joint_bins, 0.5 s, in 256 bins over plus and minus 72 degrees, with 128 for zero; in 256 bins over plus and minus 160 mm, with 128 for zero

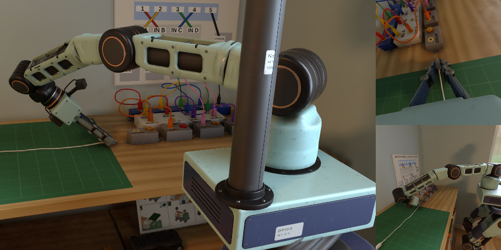R joints -37 83 -1 32 -37 94 -49, 593 208 23, 3 -73 -68, -100 -5 0, 17. Torso joints 350. Base. Camera -597 453 501, 87 -37 -34, -37 -93 6

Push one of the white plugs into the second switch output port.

128 126 128 131 128 126 129 12 128 128 128 128
